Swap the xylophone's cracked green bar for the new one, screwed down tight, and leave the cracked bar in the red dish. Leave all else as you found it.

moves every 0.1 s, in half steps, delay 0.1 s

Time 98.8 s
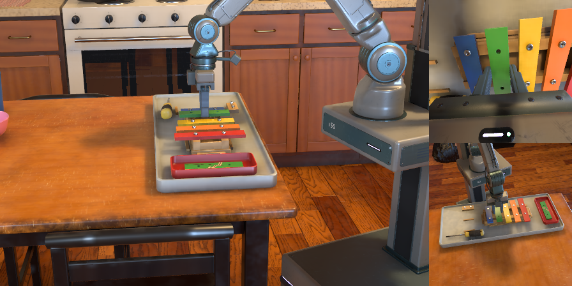C521 R493641666499600499510499401031e563534689

hold
R502504500
R502510502
R500512502
R498510500
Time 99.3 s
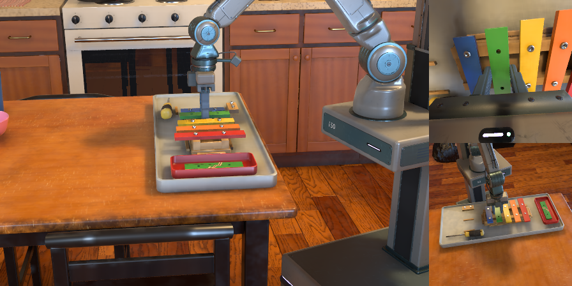C521 R493642666499600499511499401031e563534689

hold
R500502500502500500500
hold
hold
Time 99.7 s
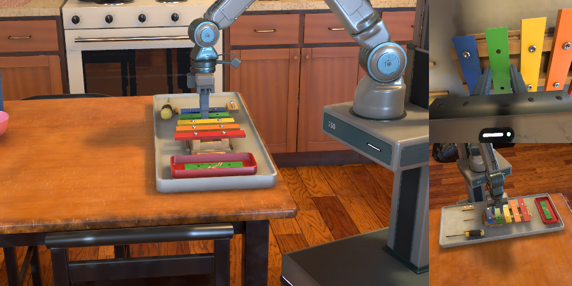C521 R493643666499600500511500401031e562535689

R500502500500500500510
hold
hold
hold
